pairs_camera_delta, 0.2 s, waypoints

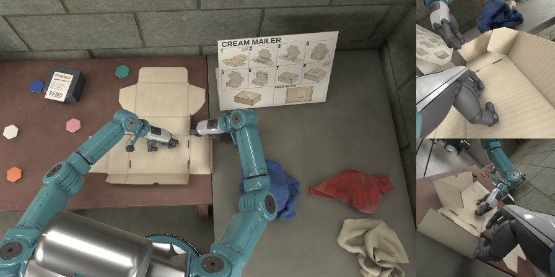R -11 -7 1386, -10 30 95, -99 -16 -6, 15, tips 17 25 104, 18 67 106, 6 44 70. L -172 42 1450, 1 55 84, -99 14 -9, 23, tips 17 -20 106, 17 -72 106, 6 -43 73. Base. Camera 1384, 0 -32 -95

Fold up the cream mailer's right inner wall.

R: position x=-13 y=+7 z=+18 rotation rx=-0.5 ry=-0.2 rz=+0.1 grip=-5 thumb thumb_x=+0 thumb_y=+3 thumb_z=+1 index index_x=+0 index_y=-5 index_z=-1 middle middle_x=+0 middle_y=+0 middle_z=-1 | L: position x=-2 y=+5 z=+11 rotation rx=-0.5 ry=-0.5 rz=+0.0 grip=+2 thumb thumb_x=-1 thumb_y=+1 thumb_z=+0 index index_x=-1 index_y=-3 index_z=+2 middle middle_x=+0 middle_y=+0 middle_z=+0 | base forward=+0 left=+0 turn_left=+0.0
